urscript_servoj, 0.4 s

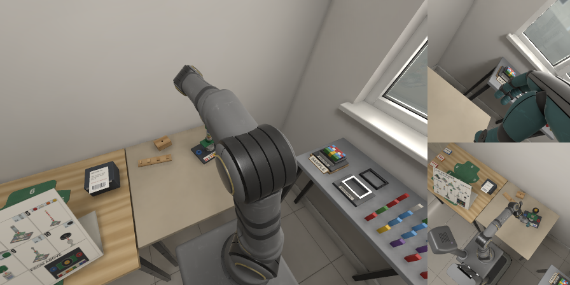R joints -42 7 -43 98 -34 80 101, 435 -98 335, 3 -3 -100, -8 -100 3, 53, tips 13 7 104, 18 72 105, 3 72 105. Torso joints 578. Base. Camera 9 127 749, 62 -27 -74, -40 -92 0
servoj([-0.7290, 0.1277, -0.7472, 1.7077, -0.6003, 1.4005, 1.7688])
rq_move(88)
set_thumb([0.013, 0.007, 0.104])
set_index([0.018, 0.072, 0.105])
set_middle([0.003, 0.072, 0.105])
set_torso([0.578])
set_base([0.000, 0.000, 0.0000])

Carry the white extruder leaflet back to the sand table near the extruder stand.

servoj([-0.7291, 0.1328, -0.7461, 1.7043, -0.5977, 1.4011, 1.7690])
rq_move(87)
set_thumb([0.013, 0.006, 0.104])
set_middle([0.003, 0.071, 0.105])
set_base([-0.032, 0.003, 0.0004])
